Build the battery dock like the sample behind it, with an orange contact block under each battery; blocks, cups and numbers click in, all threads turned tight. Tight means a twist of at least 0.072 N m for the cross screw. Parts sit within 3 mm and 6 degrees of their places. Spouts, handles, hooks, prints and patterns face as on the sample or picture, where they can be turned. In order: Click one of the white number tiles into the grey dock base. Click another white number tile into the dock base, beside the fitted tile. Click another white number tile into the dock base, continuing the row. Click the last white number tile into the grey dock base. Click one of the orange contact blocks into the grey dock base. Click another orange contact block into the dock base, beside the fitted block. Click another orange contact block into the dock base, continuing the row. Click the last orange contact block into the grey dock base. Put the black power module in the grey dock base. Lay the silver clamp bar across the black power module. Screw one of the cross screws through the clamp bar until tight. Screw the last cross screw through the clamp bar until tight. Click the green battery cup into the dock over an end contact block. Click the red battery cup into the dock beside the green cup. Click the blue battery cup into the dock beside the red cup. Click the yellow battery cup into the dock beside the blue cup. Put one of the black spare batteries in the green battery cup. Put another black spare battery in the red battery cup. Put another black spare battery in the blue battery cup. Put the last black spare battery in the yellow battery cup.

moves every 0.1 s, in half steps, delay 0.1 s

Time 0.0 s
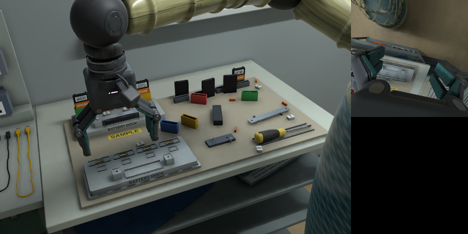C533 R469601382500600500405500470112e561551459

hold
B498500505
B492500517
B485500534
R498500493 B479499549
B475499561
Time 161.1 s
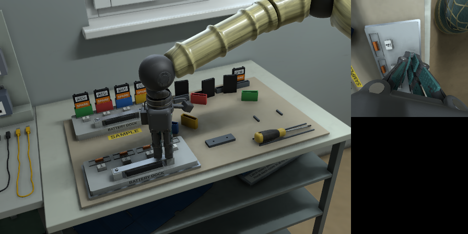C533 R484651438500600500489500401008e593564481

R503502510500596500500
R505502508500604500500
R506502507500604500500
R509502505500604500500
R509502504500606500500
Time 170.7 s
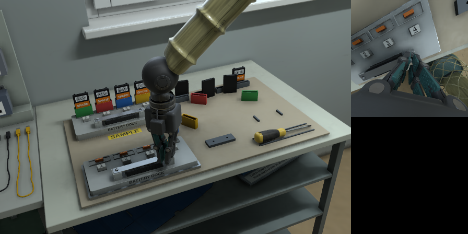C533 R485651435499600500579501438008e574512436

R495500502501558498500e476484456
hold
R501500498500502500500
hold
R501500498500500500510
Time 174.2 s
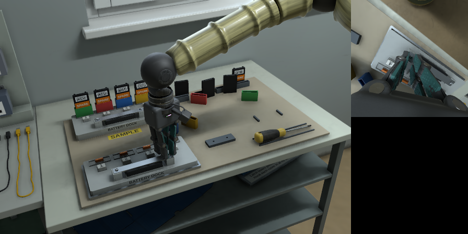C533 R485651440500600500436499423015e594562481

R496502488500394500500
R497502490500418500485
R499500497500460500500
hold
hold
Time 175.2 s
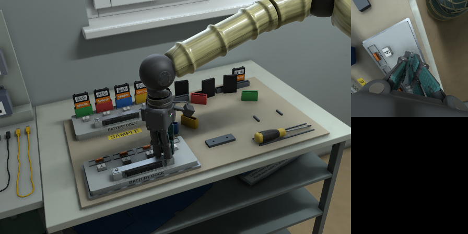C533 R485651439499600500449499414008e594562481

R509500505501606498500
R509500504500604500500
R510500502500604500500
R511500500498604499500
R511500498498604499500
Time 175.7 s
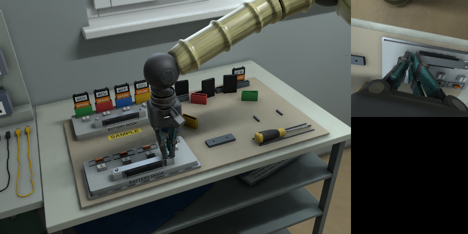C533 R487651441499600500400499495008e595554478

R510500495501606498500
R509500493501606498500
R507500492498604499500
R505500491498604499500
R504500489498604499500
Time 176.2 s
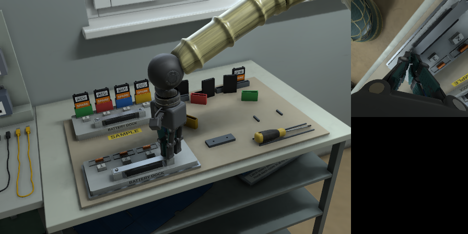C533 R490651439499600500440500580008e594545474

R502500488500606500500
R501500487500606500500
R498500489500604500500
R496500488498606499500
R494500489498608499500e474452456
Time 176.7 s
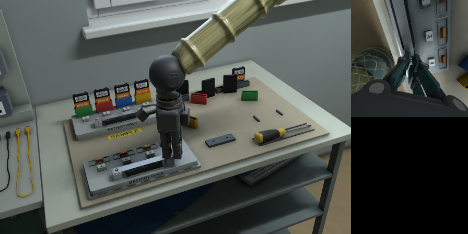C533 R490651437499600500533500594008e590533466

R491500490500612500500
R490500492500614500500
R490500494500614500500
R489500496500616500500
R487500499500616500500
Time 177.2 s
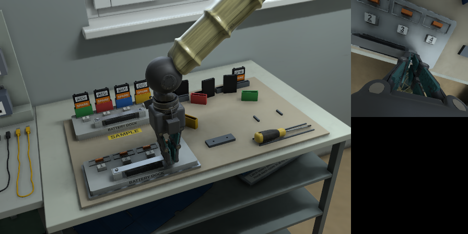C533 R488651435499600500598501517008e582520451

R487500501501616498500e460454427
R488500504501614498500e458456421
R490500505503612499500
R494500504502576501500
R497500501502530501500
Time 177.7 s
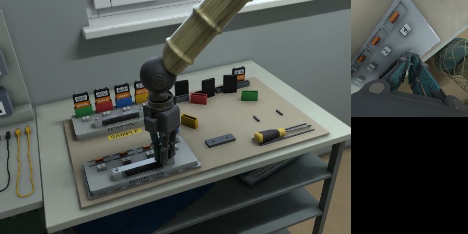C533 R485651435500600500565500424008e572511434

R500500500500506500500
hold
R500500500500500500510
R500500500500498500507
hold
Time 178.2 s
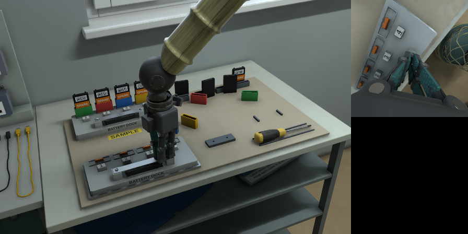C533 R485651436500600500560500420016e572511433

R501502498500500500500
R501502498500498500500
R503500497500460500500
R507500494500414500500
R510500495500390500500
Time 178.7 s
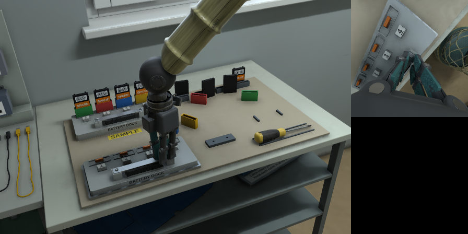C533 R485651435500600500575500434015e575513439

R510498495500386500500
R510500495500386500500e536542568
R511500500500386500500e536544563
R511500504500384500500e534548562
R510500506500384500500e533550560
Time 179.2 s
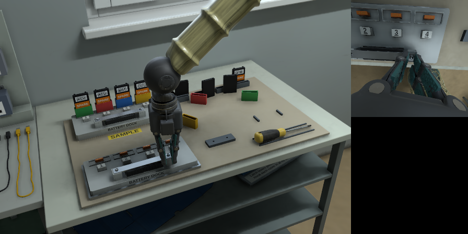C533 R488651434499600500594500534015e585525457

R508500507500386500500e531550553
R508500507500390500500e527550547
R505500508500392500500e524548544
R503500510500394500500e520546538
R500500511500396500500
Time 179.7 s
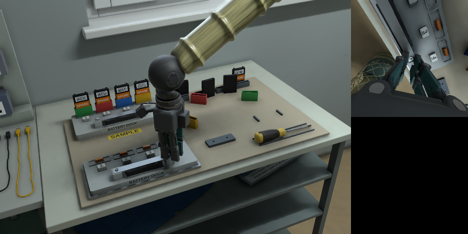C533 R490651437499600500518500598015e592538469

R498500512500396500500
R496500511500394500500
R495500509500394500500
R493500506502396501500
R492502505502396501500
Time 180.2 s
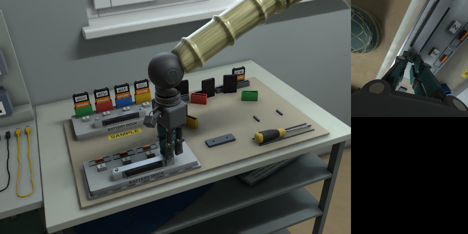C533 R489651440499600500428500570015e595549476

R490500503500396500500
R489500502500394500500
R489500500500394500500
R490500498502396501500
R489500496502396501500
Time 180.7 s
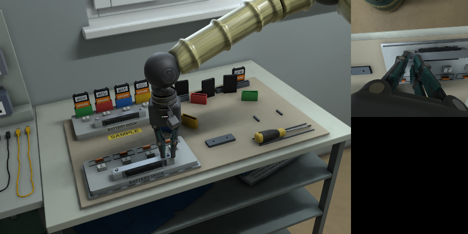C533 R487651441499600500402499479015e595558480

R490500494500396500500
R493500491500394500500
R495502492502394501500
R495500490502396501500
R497502490500406500485
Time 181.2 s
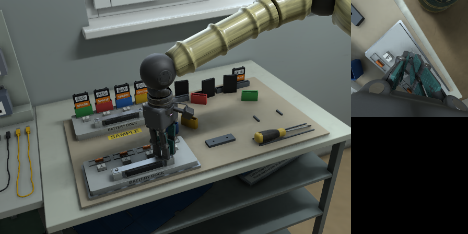C533 R485651439499600500463500407015e593565481

R498502493500442500500
hold
hold
R500500500500510500500
R500500504500548500500
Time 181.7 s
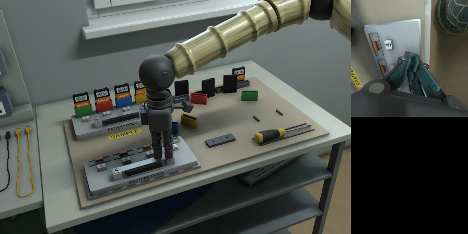C533 R484651438499600500496500400008e593566482

R503502508500586500500
R505502508500602500500
R505502508500604500500
R508502507498604499500
R509502505498606499500
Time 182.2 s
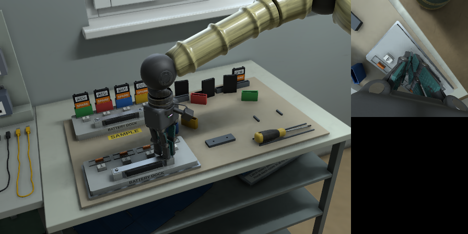C533 R485651440499600500425499434008e594560480

R509502504501606498500
R511502500501604498500
R511500498501604498500
R510502495500604500500
R510502495498606499500
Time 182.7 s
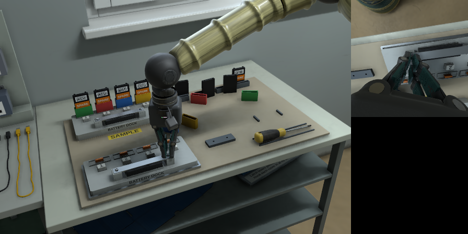C533 R488651441499600500403499526008e595552478

R509502493498606499500
R505500491499604497500
R504500489501604498500
R502500488500604500500
R501500487500604500500
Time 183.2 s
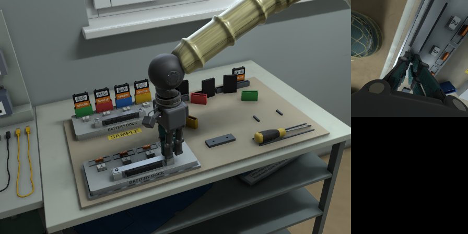C533 R490651439499600500468499595008e593542472

R498500489498606499500
R496500488498606499500
R494500489500608500500
R493500491500610500500
R490502492500610500500
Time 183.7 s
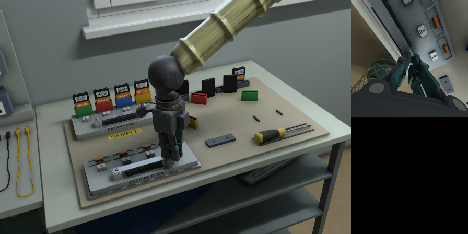C533 R490651436500600500562500578008e588530463

R490502494500610500500
R489502496500612500500e467450442
R488502498500614500500
R487502499500616500500
R489502502500616500500
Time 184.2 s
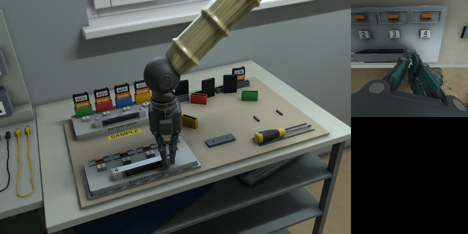C533 R487651434499600499599500485008e579518448

R490502505501614498500
R492502505501596498500
R497502503502554501500
hold
hold
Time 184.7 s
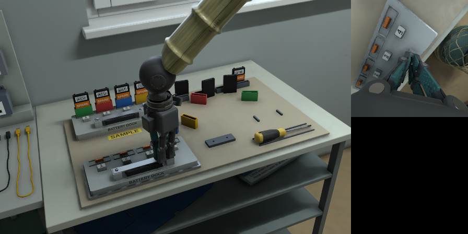C533 R485651436499600500560500420008e573512436

R500500500500500500500
hold
hold
hold
R500500500500498500510
R500500500500500500507
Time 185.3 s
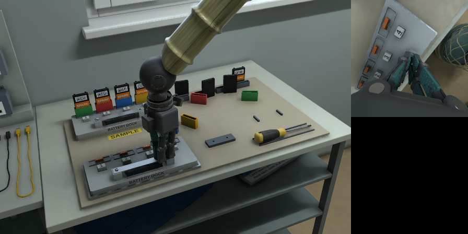C533 R485651436499600500560500420008e573512436

R500500500500500500500
hold
hold
R501500496500468500500
R505498493500422500500
R508498495500394500500
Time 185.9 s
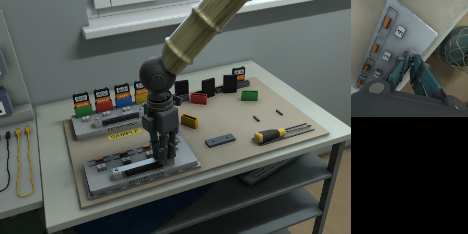C533 R485651435499600500573500431015e576514441

R512498496500386500500
R512500496500386500500e534542562
R511500498500386500500
R512500502500386500500
R510500506500388500500
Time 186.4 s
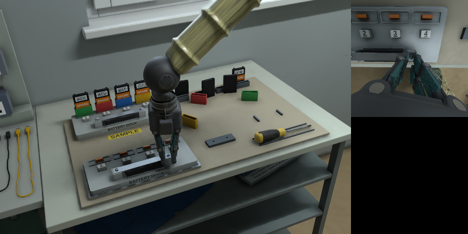C533 R488651434500600500595500530015e585526458

R510502508500390500500
R508502507500390500500
R505500508500392500500
R502500511500394500500e516538530
R500500511500394500500e515538527
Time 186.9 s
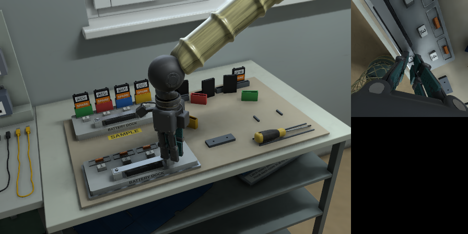C533 R490651437500600500524500597015e592539470

R499500508500394500500
R496500509500396500500
R494500510500396500500
R493500508500396500500
R493500506500394500500
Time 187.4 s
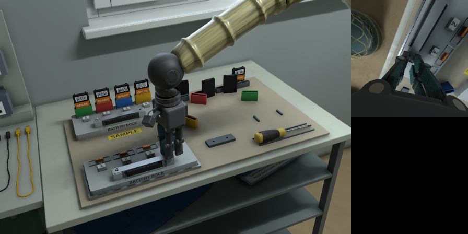C533 R489651440500600500433500574015e595550477

R492500505500394500500
R489500502502396501500
R487500499502396501500
R490500498500394500500
R491500496500394500500
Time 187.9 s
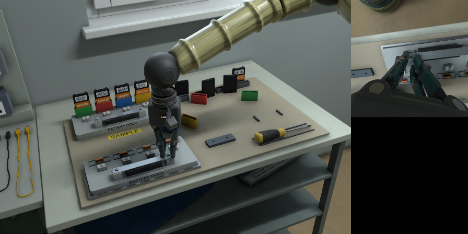C533 R487650441500600500401500485015e595558480

R491500495500396500500
R490500492500396500500
R493500491500396500500
R495502490500396500500
R497504490500398500485
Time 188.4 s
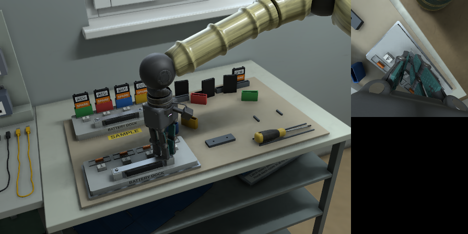C533 R485651439500600500457500410015e593565482

R498502493502430501500
R499500497500472500500
R501500498500494500500
R500500500500502500500
R501500503500536500500
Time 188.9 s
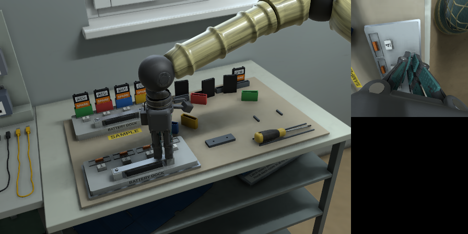C533 R484651438500600500497500400008e593567482

R502500507500576500500
R503500510500598500500
R505500508500604500500
R506500507500604500500
R509500505500604500500
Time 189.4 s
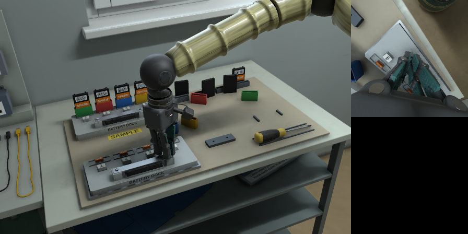C533 R485651440499600500429499429008e594561481

R509500504500604500500
R510500502501602498500
R511500500499602497500
R510500497500604500500
R510500495500604500500
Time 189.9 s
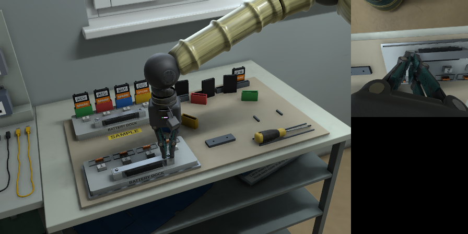C533 R488651441499600500402499518008e595553478

R508500495500604500500
R507500492500604500500
R505500493500576500500
R501500496500536500500
hold
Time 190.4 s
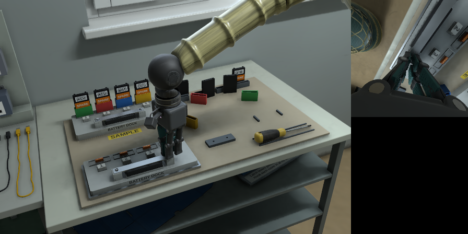C533 R490651439500600500446500584008e594546475

hold
R501500498500504500500
R501500496500528500500
R502500494500552500500
R501500492500564500500
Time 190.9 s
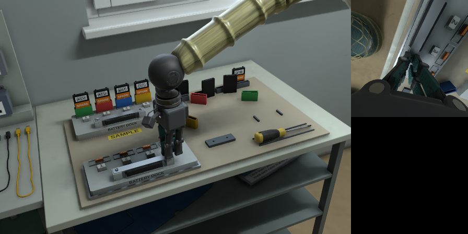C533 R490651439500600500460500592008e594544474

R501500492500568500500
R499502491500568500500
R499502491500564500500
R498502493500548500500
R500500496500532500500
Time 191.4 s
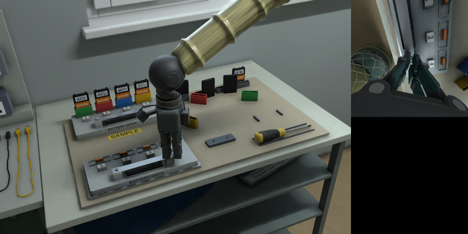C533 R490651437499600500519500598008e592538469

R499502497500524500500
R499502497500522500500
R499502497500522500500
R497502497500526500500
R498502495500542500500
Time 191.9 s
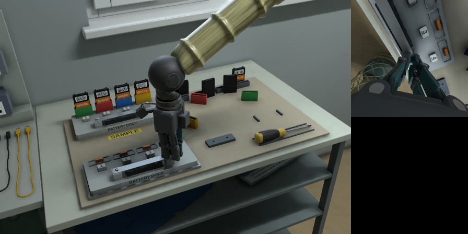C533 R490651436499600500542500591008e590535467

R500500500500492500500
hold
hold
hold
hold
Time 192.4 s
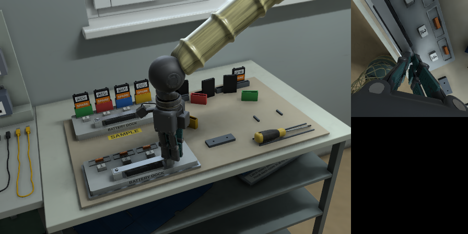C533 R490651436499600500541500591008e591535467

R497500497500534500500
R494502493500570500500
R492502493501586498500
R491502495500588500500
R491502496500588500500
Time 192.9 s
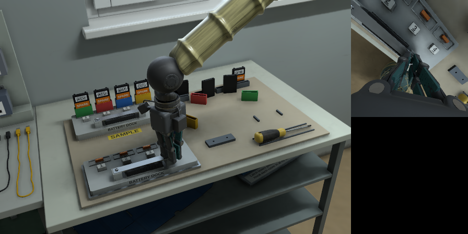C533 R489651435500600501580500560008e586529461

R491502496500588500500e474462456
R490502498500588500500e472460451
R490502498500588500500
R489502500500588500500
R490502503500582500500
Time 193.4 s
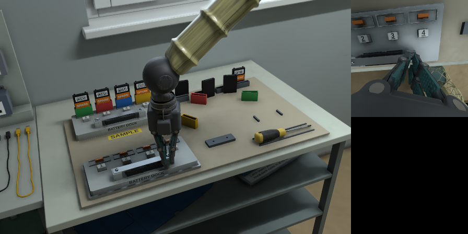C533 R487651435500600500598500483008e580519449

R493502502502550501500
R497502501502518501500
hold
hold
hold
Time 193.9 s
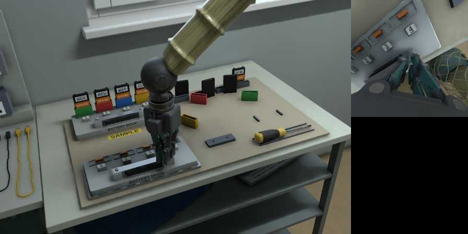C533 R486651435500600500588500453008e577516445

R498498499500498500510
hold
hold
R500500500
R502498501
R504482506500504500500
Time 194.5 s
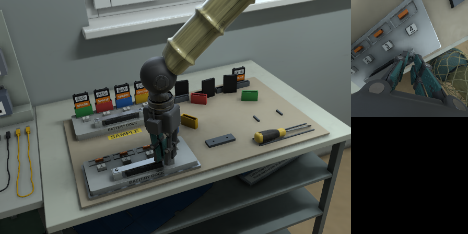C533 R485651435500600500589500454018e578516445

R511466515500510500516
R535462543500520500500
R557472574500528500500
R573484595500532500500
R579496601500532500500
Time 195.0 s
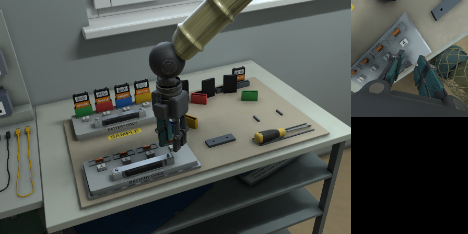C533 R495644447499600500579501439034e591511448

R578500603500532500500
R578500603501532498500
R578502603501534498500
R579502601501534498500
R579500601501532498500
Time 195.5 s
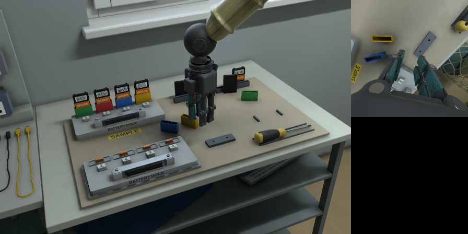C533 R516644474500600500557500418034e610511456

R578500603500532500500
R578500603500532500500
R578502603503532499500e546506514
R576500602503534499500e540506513
R575500600501534498500e541512516
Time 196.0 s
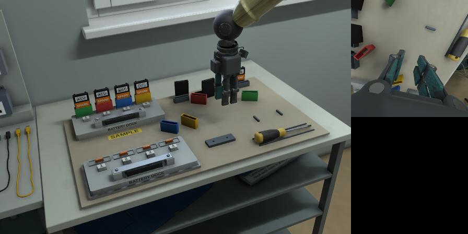C533 R537644502499600500530500405034e625514462

R575502600501532498500e538516519
R571510594503532499500
R556516576503532499500
R543524555501530498500
R522528532501522498500
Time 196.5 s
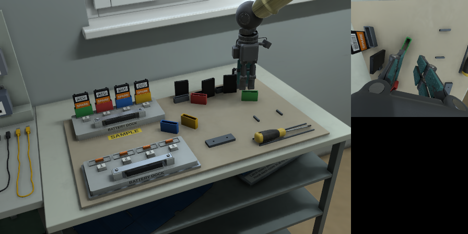C533 R556647526500600500499500400034e632519467

R509528514502514501500
R501514503502506501500
R499502497
hold
hold
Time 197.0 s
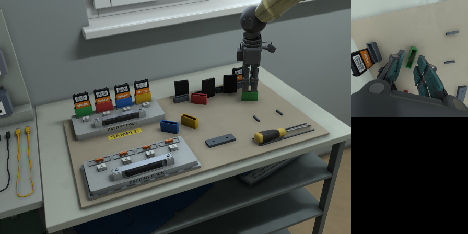C533 R558651529500600500490500400034e631520468

R504508495500502500494
R507518492500504500500
R504526495
R501528498
R500524500
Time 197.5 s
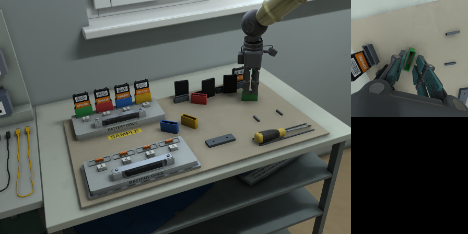C533 R559656528500600500489500401028e630522469

R500514500
hold
hold
R499500497500500500472
hold
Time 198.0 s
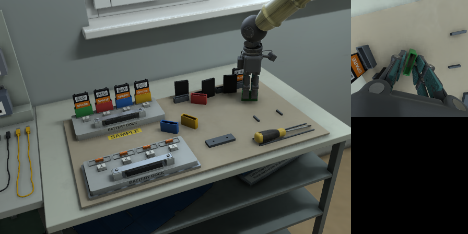C533 R559658529500600500489500401028e630523470

hold
R500498500
hold
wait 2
R495480496
R487460490500496500500
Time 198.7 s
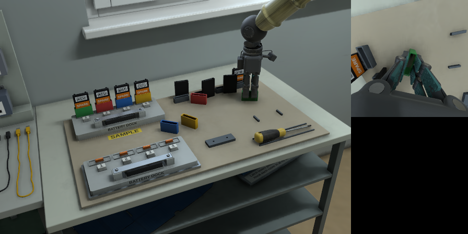C533 R559658528500600500489500401016e630522469

R458446469500492500500
R427448446501490498500
R403464430501490498500
R395480423500490500500
R393488422499488502500
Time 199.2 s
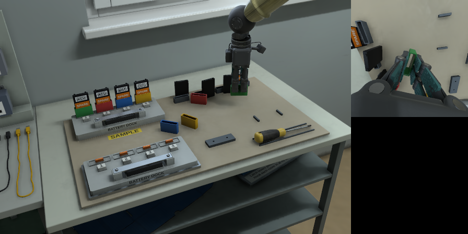C533 R542647516501600500496500400016e619515463

R393490422499488502500
R391490421500490500500
R391490421500490500500
R391490421499488502500e422500468
R393492422499488502500
